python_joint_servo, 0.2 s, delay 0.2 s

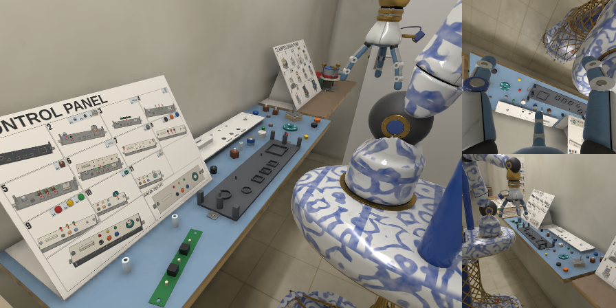R joints 1 -20 -54 118 -17 74 -139, 168 -277 254, 0 0 -100, 0 100 0, 142, tips 0 -82 147, 71 41 147, -71 41 147. Torso joints 527. Base. Camera 39 630 433, 49 -73 -48, -82 -57 3
arm.servo_j([0.013, -0.348, -0.951, 2.068, -0.293, 1.293, -2.423])
arm.gripper.move(0.142)
arm.move_thumb(0.000, -0.082, 0.147)
arm.move_index(0.071, 0.041, 0.147)
arm.move_middle(-0.071, 0.041, 0.147)
torso.move(0.527)
base.move(0.000, 0.000, 0.000)

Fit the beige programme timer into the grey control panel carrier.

arm.servo_j([0.018, -0.357, -0.945, 2.072, -0.298, 1.296, -2.419])
base.move(0.034, -0.036, 0.077)
